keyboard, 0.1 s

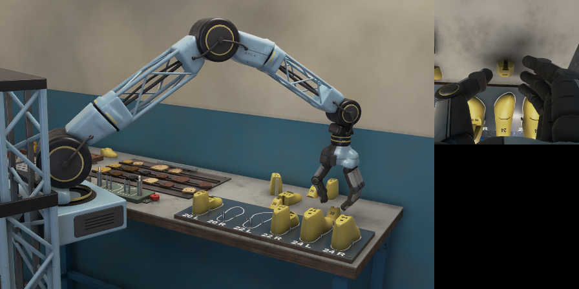R 388 526 1562, 0 100 0, 86 0 -52, 51, tips 0 -38 176, 30 36 178, 0 36 178, -30 36 178. Base. Camera 594, 1 23 97, 100 -3 0

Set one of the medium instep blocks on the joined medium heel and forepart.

> f4
